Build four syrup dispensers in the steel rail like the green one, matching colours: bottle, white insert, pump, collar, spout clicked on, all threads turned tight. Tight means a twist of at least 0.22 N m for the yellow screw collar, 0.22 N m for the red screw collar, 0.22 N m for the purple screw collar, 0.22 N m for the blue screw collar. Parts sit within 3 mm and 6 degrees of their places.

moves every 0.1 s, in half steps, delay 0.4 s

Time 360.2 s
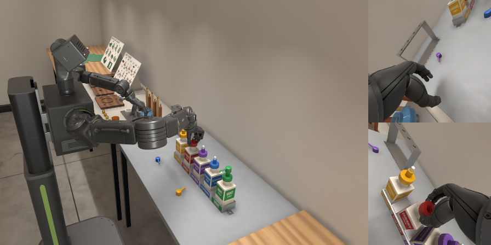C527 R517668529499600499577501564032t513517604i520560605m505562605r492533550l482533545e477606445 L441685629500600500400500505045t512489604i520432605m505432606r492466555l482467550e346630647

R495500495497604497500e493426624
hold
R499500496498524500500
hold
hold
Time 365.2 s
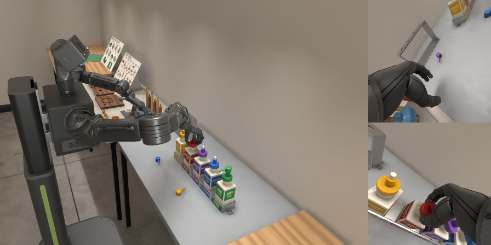C527 R517669529499600500599501515032t513517604i520560605m505562605r492533549l482533544e481604455 L441685629500600500400500505045t512489604i520432605m505432606r492466555l482467550e346630647

R499500496500508500500t500499500i500502500m500502500e492480523
R499500496500498500500t500498500i500502500m500502499e493486511
R499498498500494500500t500498500i500503500m500503500
R498498500500472500500t500495500i500507500m500504500r500500503l500500501
R500498498500432502500i500507500l500500503e499516436
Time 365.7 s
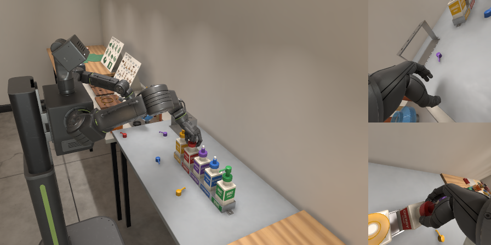C527 R516669529500600500590500456035t513515604i520561605m505563606r492533549l482533544e479592472 L441685629500600500400500505045t512489604i520432605m505432606r492466555l482467550e346630647

R500500498500394502500t500498500i500504500r500499503e504552390
R500500498500374500500r499501504l500499503e506592364
R500500498502368499500l500500501e499606366
R503498497502368499500r500501503l500500501e490596389
R502498499502368499500l500500501
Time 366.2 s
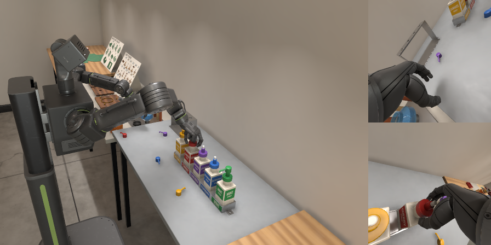C527 R516669529499600499598500478045t513510604i520568605m505568606r492533551l482533546e479593464 L441685629500600500400500505045t512489604i520432605m505432606r492466555l482467550e346630647

R500496500502368499500t499500500
R500496500504368501500l500500502
R502496500504368501500
R501496502504368501500
R499498504504368501500
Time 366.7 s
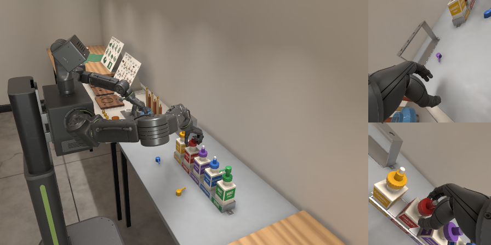C527 R516669529499600498574502568045t513510604i520569605m505568606r492534555l482532548e477610442 L441685628500600500400500505045t512489604i520432605m505432606r492466555l482467550e346630647

R497498503504366501500e537526577
R495498503504366501500
R495496503504388501500t500505500i500495500m500494499
R496496501502430500500
Rt500505500i500495500m500495500
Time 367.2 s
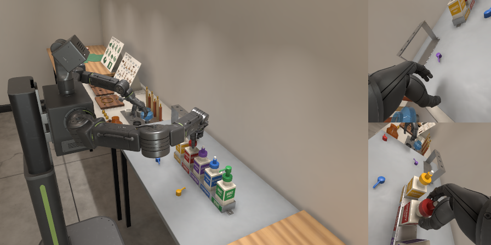C527 R517669529500600498486502599045t512510604i520568605m505568606r492534555l482533550e482618448 L441685629500600500400500505045t512489604i520432605m505432606r492466555l482467550e346630647

Rt500504500i500495500m500496500
R499500498500502500500t500504500i500495500m500501500
R499500498500504500500t500499500
R499500498500528500500t500501500i499500500m500499500e493492478
R500500498499568498500t501506499i499497499m500495499r500500499l500500499
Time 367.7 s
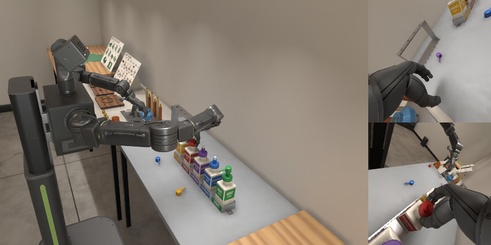C527 R516669530500600500432500573036t512515604i520563605m505563605r492534555l482533550e486620460 L441685629500600500400500505045t512489604i520432605m505432606r492466555l482467550e346630647

R501500496499606498500t501512498i499495499m500493499r500500497l501500498
R501498494500626498500e463472415
R499498494502632500500t501512498i500495499m500493498l501501498
R499500496502630499500t501513497i499494499m500492498r500500498l501500498
R499500498502628499500t501514497r500500498
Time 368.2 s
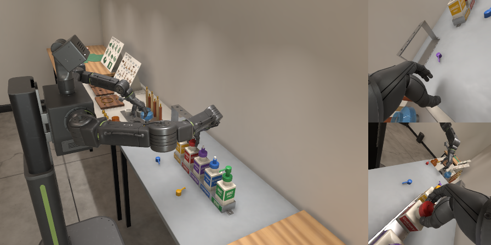C527 R517669530500600499450501587034t512516604i520561605m505563605r492534555l482533549e483618452 L441685629500600500400500505045t512489604i520432605m505432606r492466555l482467550e346630647

R499500498502624499500r500500498l500500498e488466491
R499500498504626499500r500500498l500500498
R499500498502630499500r500500498
R499500496500632498500
R499500498500634498500r499501498l500501499e525462584
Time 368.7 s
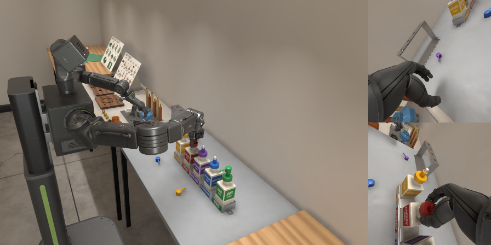C527 R517669529500600498542502591032t512517604i520560605m505562605r492534551l483533546e477610442 L441685629500600500400500505045t512489604i520432605m505432606r492466555l482467550e346630647

R499500498500634498500e523446610
R497500497499634498500e511422636
R497500495498618500500e497420633
R497500495498578500500r500501499l500501499
hold
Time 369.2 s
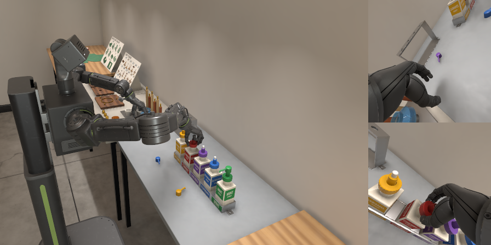C527 R517669529499600500598501519032t512517604i520561605m505563605r492534549l482533544e480603454 L441685629500600500400500505045t512489604i520432605m505432606r492466555l482467550e346630647

hold
R499500496498502500500
hold
hold
R499500498500502500500t501508499i500496500m500495499e498494510
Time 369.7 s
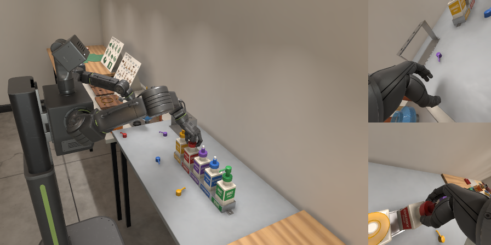C527 R516669529500600500590500457032t512517604i520560605m505563605r492535548l482535543e480593471 L441685629500600500400500505045t512489604i520432605m505432606r492466555l482467550e346630647

Rt500501500i500499500m500499500e495488511
R499500496t500499500i500501500m500501500
R499500496500498500500t500499500i500502500m500502500e493486511
R499502498500496500500t500498500i500503500m500502500
R499500498500488500500t500498500i500503500m500503500
